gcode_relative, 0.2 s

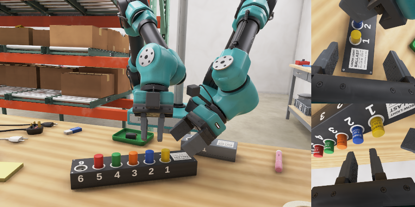R 784 68 109, 49 10 -87, -19 98 1, 26. L 724 132 81, 37 -69 -62, -88 -47 1, 88. Camera 1307 206 322, -94 -24 -24, -25 97 3

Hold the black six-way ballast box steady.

T1 G91 G1 X0.0 Y0.1 Z0.0
T2 G91 G1 X0.0 Y0.1 Z0.0
